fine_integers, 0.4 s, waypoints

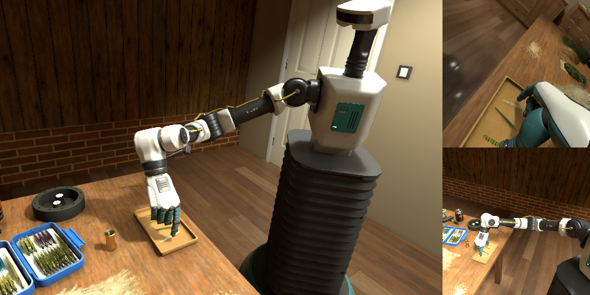R 463 -514 39, -11 -12 -99, 70 70 -16, 55, tips 15 -1 124, 15 94 125, 6 43 74, -10 40 66, -21 39 59. Camera 1088 -303 540, -92 -11 -38, -16 98 9
46340,-51430,3892,-11799,-28433,2288,5452,1466,-76,12444,1492,9430,12527,636,4321,7386,-983,4004,6588,-2147,3900,5916

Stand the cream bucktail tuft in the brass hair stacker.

46608,-51391,4070,-11764,-28358,2234,5059,1466,324,12444,1492,8930,12427,637,4322,7396,-988,3996,6591,-2074,3928,5755
